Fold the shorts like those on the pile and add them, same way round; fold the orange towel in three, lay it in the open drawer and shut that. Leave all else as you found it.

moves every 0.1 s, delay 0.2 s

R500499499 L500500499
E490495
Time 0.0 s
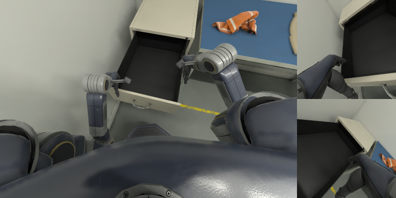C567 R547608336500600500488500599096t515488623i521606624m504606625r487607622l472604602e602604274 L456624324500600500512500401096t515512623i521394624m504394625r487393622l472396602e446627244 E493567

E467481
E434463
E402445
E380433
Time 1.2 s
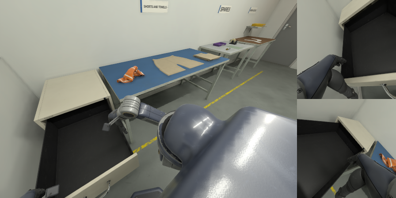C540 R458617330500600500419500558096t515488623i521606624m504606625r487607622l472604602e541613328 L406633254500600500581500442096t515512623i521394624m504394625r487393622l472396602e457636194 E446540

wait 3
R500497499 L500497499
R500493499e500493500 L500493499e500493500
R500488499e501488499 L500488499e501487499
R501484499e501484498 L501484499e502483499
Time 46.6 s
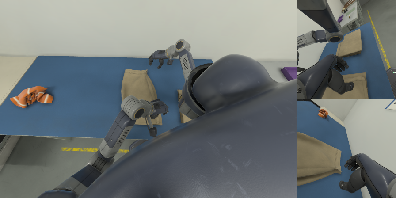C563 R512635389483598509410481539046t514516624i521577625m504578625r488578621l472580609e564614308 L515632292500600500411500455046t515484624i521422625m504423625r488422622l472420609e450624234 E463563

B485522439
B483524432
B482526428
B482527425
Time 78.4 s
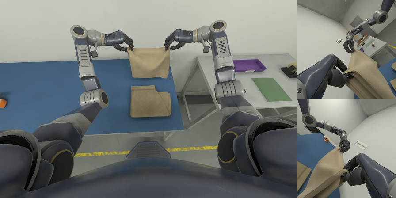C560 R530589387446582521417445502000t515544622i522559627m502558626r487550621l473551609e585586307 L473589383550581529418556486001t513456622i517440625m504439626r487447621l472446609e441597303 E497560

hold
hold
hold
hold
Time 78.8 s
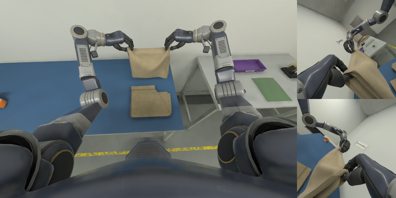C560 R530589387446582521417445502000t515544622i522559627m502558626r487550621l473551609e585586307 L473589383550581529418556486001t513456622i517440625m504439626r487447621l472446609e441597303 E497560

hold
hold
R503499498 L497499499
R502504498501500500500 L497504499501500500500
R500510498501499501500 L497510498501501499500
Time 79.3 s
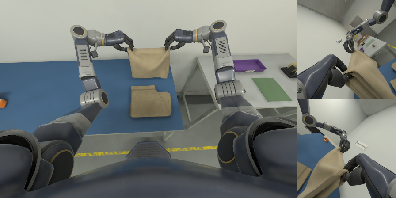C560 R530589387446582521417445502000t515544622i522559627m502558626r487550621l473551609e585586307 L473589383550581529418556486001t513456622i517440625m504439626r487447621l472446609e441597303 E497560

R499514498501499501500 L497514498501501499500
R499516498501499501500 L497515498502501499500
R500517497502498501500e499504498 L498517497502501499500
R500517496502498501500 L498517496502501499500
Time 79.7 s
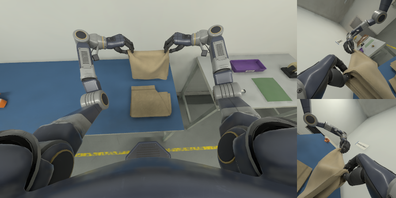C560 R529594386445581521417444500000t515544622i521559627m502558626r487550621l473551609e584588306 L473594383552580529418557489001t513456621i517440625m504439626r487447621l472446609e441598302 E497560

R501517494502499501500 L499517493502501499500
R501518490503500502500 L499518490503501499500
R502518486503500502500 L499518487503500498500
R502519483503499501500 L499519483503500498500
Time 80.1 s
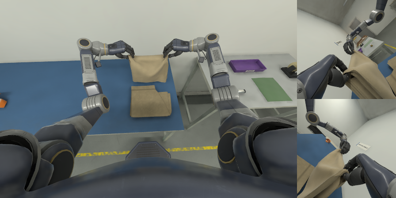C560 R529601385443579522418442497000t515544622i521559627m502558626r487550621l473551609e584592304 L473601382553579530419558491001t513456621i517440625m504440626r487447621l472446609e441602299 E497560

R502519481503499501500 L499519481504500499500
R501520479503500501500 L499519480504500499500
R501520479504500501500 L500520480504500499500
R501520480504499501500 L500520480504501499500
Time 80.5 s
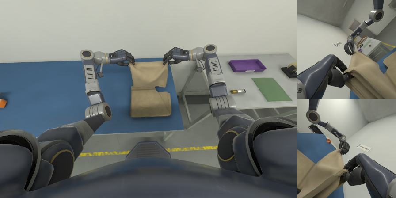C560 R530610380441577525420441494000t515544622i521559627m502558626r487550621l473551609e584600297 L473610376555576534420560495001t513456621i517440625m504440626r487447621l472446609e443609292 E497560

R502520480504499501500e500515480 L499520480504501499500
R501520479504500501500e500515479 L499521479504500499500
R502520478504500501500 L500521478504500499500
R502521477504499501500 L500520477504500500500
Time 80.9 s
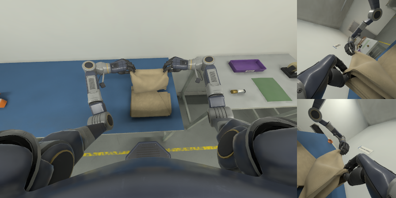C560 R530619372440574529421440490000t516544622i521559627m502558626r487550621l473551609e584609288 L474619369557573538421561499001t513456621i517440625m504440626r487447621l472446609e444617283 E497560

R502520477504499501500t504531483 L499520477504500500500
R501520476504500501500 L499520477504500499500
R501520476504500501500 L500520477504500499500
R501519476504499501500 L500520476504501499500
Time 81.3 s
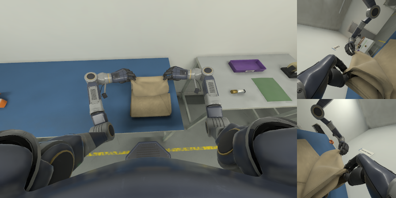C560 R531629362438571534422439486000t516544623i522559627m502558626r487550621l473551609e581616278 L474629359557570543421562503001t513456621i517440625m504440626r487447621l472446609e446623272 E497560

R501519476504499501500 L500519476504501499500
R501519476504500501500 L499519476504500500500
R501518476504500500500 L500518476504500500500
R502518476504499500500 L500518476504500499500
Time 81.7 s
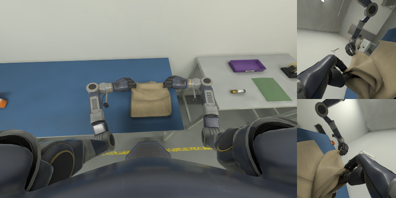C560 R531638352437568538423439482000t516544623i522559627m502558626r487550621l473551609e577622268 L475638349558567546422562507001t513456621i516440625m504440626r487447621l472446609e447626261 E497560

R502517477504499501500 L500518476504500499500
R501517477504499501500 L500518476504500500500
R501515477504500500500 L500516477504501500500
R501514477503500500500 L500514477504501500500
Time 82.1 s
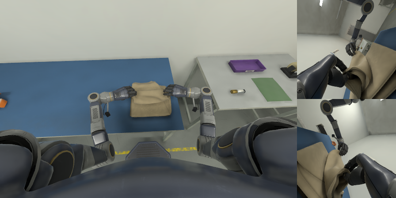C560 R532645343436564542424439478000t516544623i522559627m502558626r487550621l473551609e571626258 L475646340558564550423562511001t513456621i516440625m504440626r487447621l472446609e448629251 E497560

R501513478503499500500 L500513477504500500500
R501511478503499500500 L500512477504500500500
R501509479503500500500 L500510478503500500500
R501509480503500500500 L500509479502500500500
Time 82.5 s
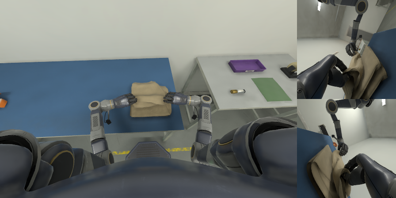C560 R532652334435562545424440474000t516544623i521559627m502558626r487550621l473551609e563628251 L476652331559561553423561515001t513456621i516440625m504440626r487447621l472446609e450629241 E497560

R501508480 L500508479502500500500
R501507480502499500500 L500507479503500500500
R502505481 L500506480
R501505482502500500500 L500505482502500500500
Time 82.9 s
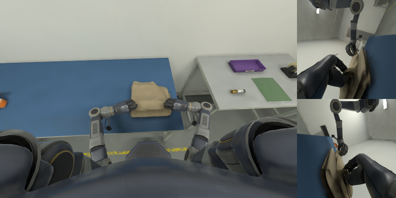C560 R533656325435560547425440472000t516544623i521559627m502558626r487550621l473551609e555629245 L476656322559559556422561518001t513456621i516440625m504440626r487447621l472446609e450629233 E497560

R501504484502500500500 L500504483502500500500
R501503486 L500504485
R501502492 L500502491
hold
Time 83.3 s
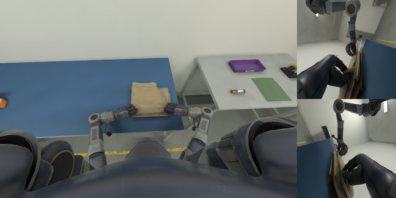C560 R533658318435558549425441470000t515544623i521559627m502558626r487550621l473551609e548629243 L477658315559557558422560520001t513456621i516440625m504440626r487447621l472446609e451627226 E497560

hold
hold
R500500496 L499500496
R500501494 L499501493
R500502492 L499502491
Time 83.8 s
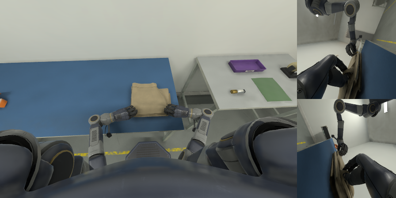C560 R533658317435558549425441470000t515544623i521559627m502558626r487550621l473551609e547629242 L477658314559557558423560520001t513456621i516440625m504440626r487447621l472446609e451627225 E497560

R500502492 L499502491
R500502492 L499502492
R500502493 L499502493
L499501495500500500500
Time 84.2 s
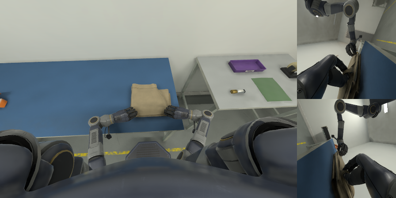C560 R533659315435558549425441470000t515544623i521559627m502558626r487550621l473551609e544628241 L477659312559557558423560520001t513456621i516440625m504440626r487447621l472446609e452627223 E497560

hold
hold
R499500499t505530483 L501500497t506472485
R498499498t503522489i498481492m502490495r500502500l499502500 L502499497t505480490i503518493m500510495r500499500l500498500
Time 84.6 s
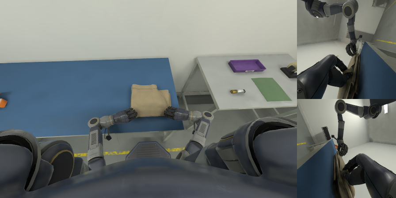C560 R533659313435558549425441470000t515544623i521559627m502558626r487550621l473551609e543628241 L477659310559556558423560520001t513456621i516440625m504440626r487447621l472446609e452626222 E497560

R498498498t501504498i499493497m502497498r500507500l499507500 L502499497t503497499i504509497m500504498r500495500l500495500
R498498498t500492501i500499498m502500499r500508500l500509500 L502498497t502510502i504501499m500499499r500492500l500492500
R497498498t501486502i501504499m501505500r500512500l500511500 L502498498t501514503i503497500m500497499r500491500l500493500
R497498498t501489502i501503500m501503500r500506500l500506500 L503498498t502513502m500498499r500495500l500494500
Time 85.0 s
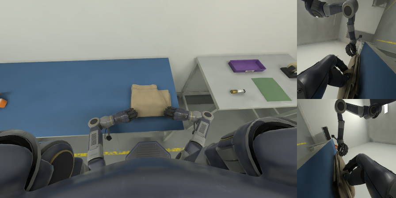C560 R532659313435558549425441470000t514543623i520559626m503558626r487552621l472553609e542628241 L477659310559557558423560520001t514456622i518440626m504440626r487446621l472444609e452626221 E497560

R498498499501500500500t501486501i500508500m501508500r500508500l500508500 L503498498t502515502i501493500m500495500r500494500l500493500
R498498499i500504500m500503500r500504500l500504500 L502499499t503514501i500496500
R498498499t501486500i500506500m500506500r500507500l500507500 L502499499t504517501i500495500m500494500r500494500l501494500
R498498499t501488500r500504500e494500501 L502499499t504516501i500497500m500496500
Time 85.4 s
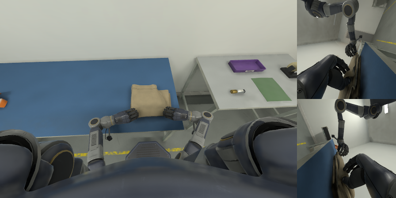C560 R531658313435558549425441470015t515532624i521562625m504562625r487562621l472564609e541628240 L478658310559557558423560520014t513467623i521437625m504437625r487437621l472435609e452626220 E497560

R497498499t501485500i500506500m500506500r500506500l500506500 L502500499t505518501i500495500m500495500r500495500l500495500
R497499499t501487500l500505500 L502500499t505518501i500495500m500495500r500495500l500495500
R498499499t501486500i500506500m500505500r500506500l500506500 L502500499t505519501i500495500m500495500r500495500l500495500
R498499499t501486500i500505500m500505500r500505500l500505500 L502500499t506519501i500495500m500495500r500495500l500495500
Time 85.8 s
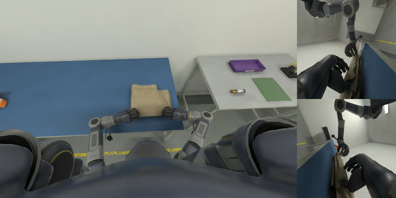C560 R530657312435558549425442469033t515522623i521569625m504570625r487570621l472572609e539628241 L480656309559556558423560520030t513476623i521430625m504430625r487430621l473428609e452626220 E497560

R498499499t502485501i500505500m500505500r500505500l501505500 L502501499t506520500i500495500m500496500r500495500l500495500
R498499499t502484501i500505500m500506500r500505500l501505500 L501501500t507520500i500495500m500495500r500495500l500495500
R498499500t502485501i500505500r500505500l500505500 L501501500t507520500i500496500m500496500r500496500l500496500
R500499500i500503500l500503500 L500502499t507519500m500497500l500497500
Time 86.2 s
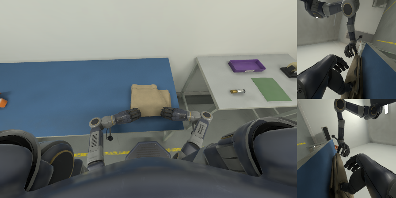C560 R529656312435558550425442469044t514516623i521575625m504575626r487576621l472578609e538627240 L481655309559556558423560520042t514482623i521425625m504425625r487424621l472422609e452625219 E497560

R511500500t503488500 L490502498
R521500499e516503503 L479502497t508516500
R520499499499500500500t503491500e517503500 L481501498t508512500
R512497499t502497500e513502499 L488499498t506506500
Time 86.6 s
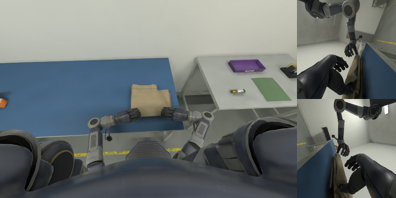C560 R532655311435558550425442469055t514510624i521579625m504579626r487580621l473582609e538627240 L478655309559556558423560520055t514491624i521421625m504421625r487420621l472418609e452625219 E497560

R508496499t502500501e510500498 L492495498t496489501
R507495499t500506501e509500497 L493495498t494485500
R507495499t499509500e509500498 L493495498
R508495498t498508500e508501498 L492495498
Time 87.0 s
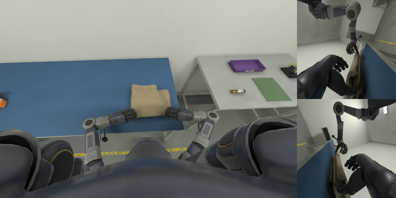C560 R537654311435558549425441470061t517504624i521579625m504579626r487580621l473582609e544628240 L473654307559557558423560520063t520499624i521421625m504421625r487420621l472418609e453626220 E497560

R508495498e508500498 L492495498
R507495499e508500498 L493495498
R508491499e508500497 L492492497
R509487498499501499500e509500495 L491487496499499500500
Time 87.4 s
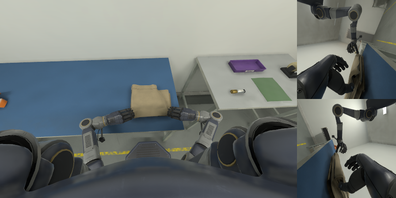C560 R540652310435558549425441470051t515513625i521579625m504579626r487580621l473582609e548628239 L470652307559557558423560520051t515487624i521421625m504421625r487420621l472418609e453626221 E497560

R509484497e509500494 L491484496
R510483497498502500500t500499500i500501500m500501500l500501500e509499494 L491483496498499500500i500498500m500499500r500498500l500499500
R509481496494505499500e509498488 L492481496494496501500
R507479495490509497500i500502500m500502500r500502500l500502500e510496480 L493479495490492502500t500501500m500498500l500498500
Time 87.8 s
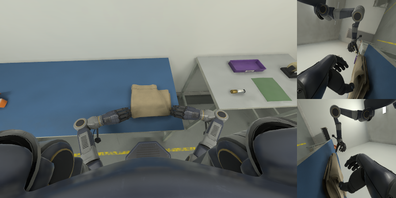C560 R544646310436559549424442471051t515514625i521579625m504579626r487580621l473582609e552628237 L466646306558558558422560518051t515487624i521421625m504421625r487420621l472418609e454626221 E497560

R506478495488511497500l500501500e512495475 L494478494488490502500l500499500
R505478495488511498500t500498500i500502500m500502500l500501500e513494477 L495477494487489501500t500502500i500499500m500498500r500498500l500499500
R504479495487511497500l500501500e509494482 L496478495486489501500
R504480496487512497500i500502500m500502500r500502500e504495486 L496480496486489502500t500502500i500498500m500498500l500498500
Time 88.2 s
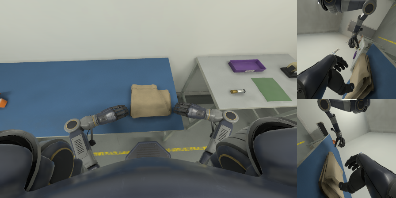C560 R548637308445569547419442491053t515513625i521581625m504581626r487582621l472584609e556627230 L462638304550568554420560499053t515487624i521419625m504419625r487419621l472416609e455625218 E497560

R503481497487512497500l500501500e501497490 L497482497487489502500
R503483497487511497500t500498500m500502500l500501500 L497483497487489502500t500502500i500498500r500499500
R502485497488511498500l500501500 L498485497487490501500m500499500
R502487498488511498500i500501500r501501500l500502500 L498487497487490501500i500498500m500499500r500498500l500499500
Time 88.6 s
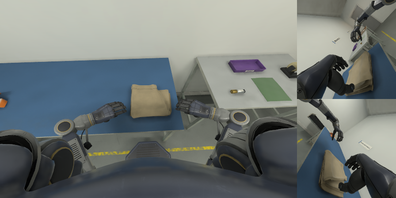C560 R550629307456580540417447517057t515511625i521583625m504583625r487584621l472585609e559625224 L460629302539580546420554473057t515489624i521417625m504417625r487417621l472414609e457623214 E497560

R501490498488510497500m500501500 L499489498488490502500
R500491499489509497500t500499500i500502500m500501500r500502500 L500491499489491502500t500501500m500498500r500498500
R500493500490509498500 L500494499489492501500m500499500l501499500
R500496500490508498500t500498500m500501500 L499496500490492501500t500502500i500499500m500499500
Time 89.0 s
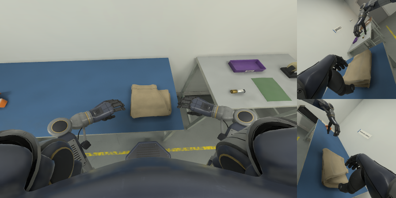C560 R551625306466589531420455539060t515510625i521584625m504584625r488584621l472587609e558625224 L460624301531588535425545452059t515490624i521416625m504416625r487415621l472413609e457623214 E497560

R500498499491507498500t500499500 L499497500492493501500
R499498500494506498500 L500498500493495501500
R500498500497504499500 L501499499496497501500
R500499499 L500499499
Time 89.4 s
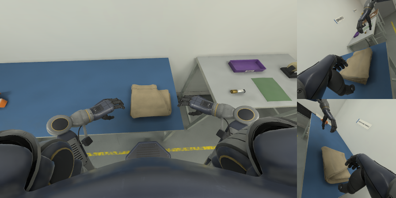C560 R551623305471593523423463553062t515508625i521585625m504585625r487586621l472588609e558626227 L459623301526593527430537439061t515492624i521415625m504415625r487414621l473412609e455624216 E497560

hold
R500500499500500500500
hold
B500502500
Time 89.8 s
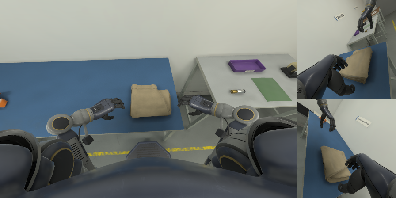C560 R551623305473594521425465556062t515508625i521585625m504585625r487586621l472588609e558626227 L459623300525594524431534436062t515492624i521415625m504415625r487414621l473412609e455624217 E497560

B500506500
B500510500
B500514500
B500519500
B499524500
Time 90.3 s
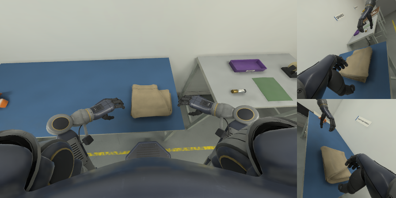C560 R551623305472594521425465557062t515508625i521585625m504585625r487586621l472588609e557626227 L459623300524594524431534436062t515492624i521415625m504415625r487414621l473412609e454624217 E497560

B499527500
B500531500
B500535500
B499539500
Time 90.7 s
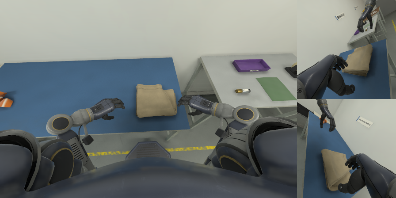C560 R551623305472594521425465557062t515508625i521585625m504585625r487586621l472588609e558626227 L459623300525594524431534436062t515492624i521415625m504415625r487414621l473412609e455624217 E497560

B499543500
B499547500
B499550500
B500553500
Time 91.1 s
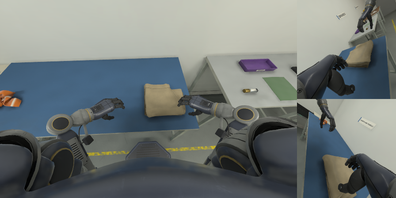C560 R551623305472594521425465557062t515508625i521585625m504585625r487586621l472588609e557626227 L459623300524594524431534436062t515492624i521415625m504415625r487414621l473412609e454624217 E497560

B500555500
B499558500
B499561500
B499564500
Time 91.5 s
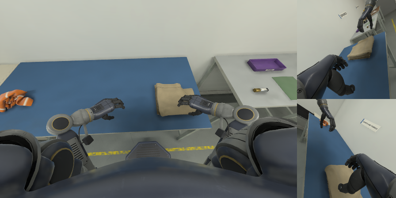C560 R551623306472594521425465557062t515508625i521585625m504585625r487586621l472588609e558626227 L459623301525594524431534436062t515492624i521415625m504415625r487414621l473412609e455624217 E497560

B499566500
B499568500
B499570500
B499571500
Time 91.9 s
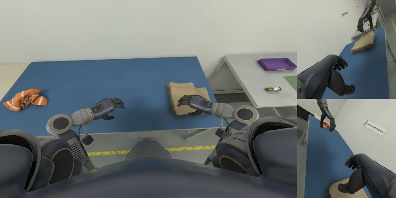C560 R551623305472594521425465557062t515508625i521585625m504585625r487586621l472588609e558626227 L459623301525594524431534436062t515492624i521415625m504415625r487414621l473412609e455624217 E497560

B499572500
B499573500
B499574500
B499574500
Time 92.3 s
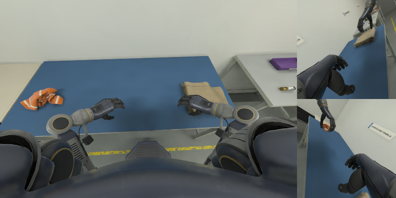C560 R551623305473594521425465557062t515508625i521585625m504585625r487586621l472588609e558626227 L459623301525594524431534436062t515492624i521415625m504415625r487414621l473412609e455624217 E497560

B499574500
B499574500
B499574500
B499574500
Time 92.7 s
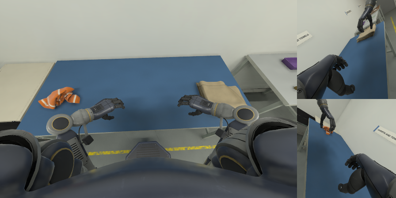C560 R551623305473594521425466557062t515508625i521585625m504585625r487586621l472588609e558626227 L459623301525594524431534436062t515492624i521415625m504415625r487414621l473412609e455624217 E497560

B499573500
B499572500
B499570500
B499568500
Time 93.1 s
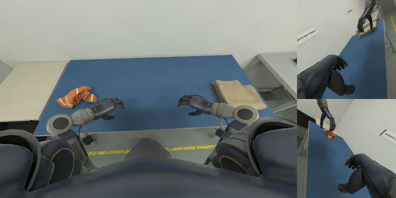C560 R551623305473594521425466557062t515508625i521585625m504585625r487586621l472588609e558626227 L459623301525594524431534436062t515492624i521415625m504415625r487414621l473412609e455624217 E497560

B499566500
B499565500
B499562500
B499560500
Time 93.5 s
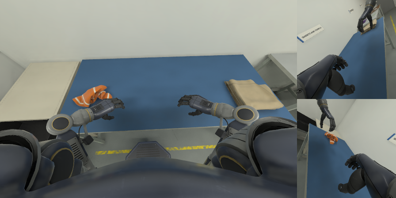C560 R551623305473594521425466557062t515508625i521585625m504585625r487586621l472588609e555626227 L459623301525594524431534436062t515492624i521415625m504415625r487414621l473412609e452624217 E497560

B499557500
B499554500
B500551500
B500548500
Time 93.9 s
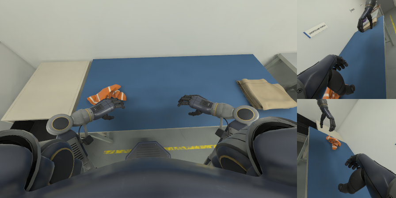C560 R551623305473594521425466557062t515508625i521585625m504585625r487586621l472588609e558626227 L459623301525594524431534436062t515492624i521415625m504415625r487414621l473412609e455624217 E497560

B499544500
B499540500
B500536500
B500533500
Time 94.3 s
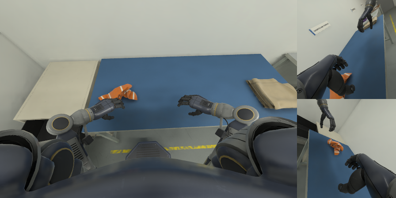C560 R551623305473594521425466557062t515508625i521585625m504585625r487586621l472588609e559626227 L459623300525594524431534436062t515492624i521415625m504415625r487414621l473412609e456624217 E497560

B499529500
B499525500
B500520500
B500516500
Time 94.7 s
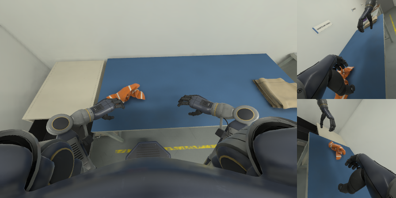C560 R551623305473594521425466557062t515508625i521585625m504585625r487586621l472588609e558626227 L459623300525594524431534436062t515492624i521415625m504415625r487414621l473412609e455624217 E497560

B500512500
B500508500
hold
hold
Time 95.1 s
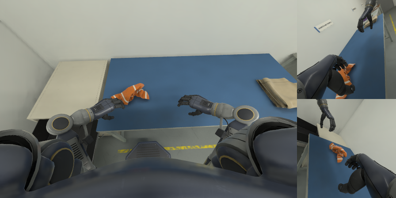C560 R551623305473594521425466557062t515508625i521585625m504585625r487586621l472588609e558626227 L459623301525594524431534436062t515492624i521415625m504415625r487414621l473412609e455624217 E497560

hold
L491500509501502499500t500499500i500501500r500501500l500501500
L480501519502505497500t500498500r500502500l500502500
L473503527503507495500t500493500i499503500m500501500
